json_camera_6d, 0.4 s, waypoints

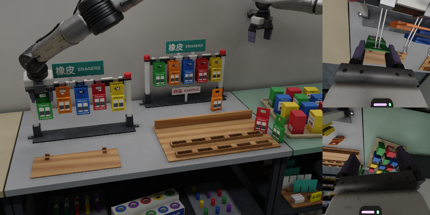R 473 -334 1697, -1 90 43, 85 -22 48, 94. L -433 -41 1284, -9 70 70, 97 -10 22, 52. Base. Camera 1583, 0 -90 -43
{"right": {"position": [0.473, -0.334, 1.697], "rotation": [-0.528, -0.370, 0.764, 0.849, -0.219, 0.481], "gripper": 0.094}, "left": {"position": [-0.433, -0.041, 1.284], "rotation": [-0.225, -0.702, 0.675, 0.970, -0.100, 0.220], "gripper": 0.052}, "base": [0.000, 0.000, 0.000]}

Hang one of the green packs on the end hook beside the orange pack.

{"right": {"position": [0.473, -0.334, 1.697], "rotation": [-0.528, -0.371, 0.764, 0.849, -0.220, 0.480], "gripper": 0.094}, "left": {"position": [-0.440, -0.050, 1.313], "rotation": [-0.226, -0.702, 0.676, 0.970, -0.100, 0.220], "gripper": 0.047}, "base": [0.000, 0.000, 0.000]}
